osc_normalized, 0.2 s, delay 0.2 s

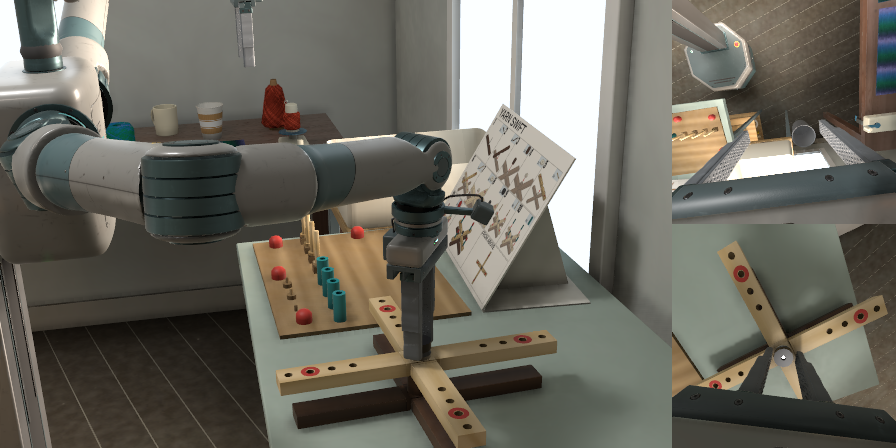R 556 -444 96, -1 0 -100, -54 -84 0, 42. L 424 541 345, 0 0 -100, 0 100 0, 128. Base. Camera 267 -1494 673, 16 93 -34, 98 -18 -4

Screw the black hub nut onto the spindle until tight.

[-0.004, 0.002, 0.002, 0.000, 0.000, 0.662, 0.34, 0.000, 0.000, 0.000, 0.000, 0.000, 0.000, -1.00, 0.000, 0.000, 0.000]
